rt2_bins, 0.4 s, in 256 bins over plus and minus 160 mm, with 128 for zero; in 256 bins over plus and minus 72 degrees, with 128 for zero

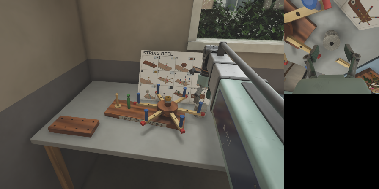R -8 -674 94, 0 0 -100, -76 -64 0, 76. Base. Camera 192 23 494, 13 -86 -49, -99 -15 0

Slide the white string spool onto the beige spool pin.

0 128 128 109 128 128 128 54 128 128 128
